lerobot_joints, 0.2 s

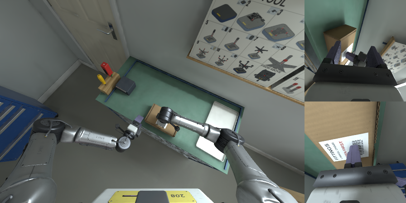R joints 30 25 -71 103 37 -90 7, 364 -73 89, 0 0 -100, -88 48 0, 0. L joints 48 38 -119 118 -41 -67 15, 352 83 146, 80 -43 -42, 37 -20 91, 70. Torso joints 529. Base. Head 0 69. Camera 216 0 852, 36 0 -93, 0 -100 0
{"right_j1.pos": 30.1, "right_j2.pos": 25.3, "right_j3.pos": -70.7, "right_j4.pos": 103.0, "right_j5.pos": 36.5, "right_j6.pos": -89.9, "right_j7.pos": 6.9, "right_grip.pos": 0, "left_j1.pos": 48.5, "left_j2.pos": 38.1, "left_j3.pos": -118.7, "left_j4.pos": 118.4, "left_j5.pos": -41.2, "left_j6.pos": -67.0, "left_j7.pos": 15.2, "left_grip.pos": 75, "t1.pos": 528.7, "forward.pos": 0.0, "left.pos": 0.0, "turn_left.pos": 0.0, "pan.pos": -0.1, "tilt.pos": 68.8}

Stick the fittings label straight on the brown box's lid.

{"right_j1.pos": 28.8, "right_j2.pos": 24.5, "right_j3.pos": -71.7, "right_j4.pos": 102.1, "right_j5.pos": 34.8, "right_j6.pos": -88.7, "right_j7.pos": 7.5, "right_grip.pos": 0, "left_j1.pos": 48.4, "left_j2.pos": 38.1, "left_j3.pos": -118.7, "left_j4.pos": 118.3, "left_j5.pos": -41.3, "left_j6.pos": -67.0, "left_j7.pos": 15.2, "left_grip.pos": 75, "t1.pos": 529.1, "forward.pos": 0.0, "left.pos": -0.1, "turn_left.pos": 0.0, "pan.pos": -0.1, "tilt.pos": 68.8}
